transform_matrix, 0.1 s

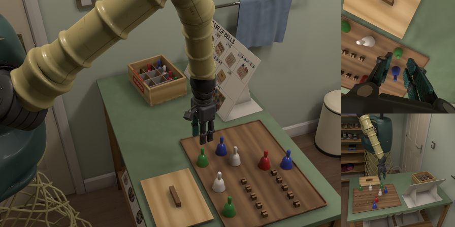R 607 -367 151, 0 0 -100, 26 97 0, 38. Base. Camera -190 -1130 1125, 51 59 -62, 74 -67 -4
matrix: -0.965 0.260 0.000 0.607 0.260 0.965 -0.002 -0.367 -0.001 -0.002 -1.000 0.151; gripper: 0.038
base: 0.000 0.000 0.000

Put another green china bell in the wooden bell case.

matrix: -0.965 0.260 0.000 0.607 0.260 0.965 -0.002 -0.367 -0.001 -0.002 -1.000 0.135
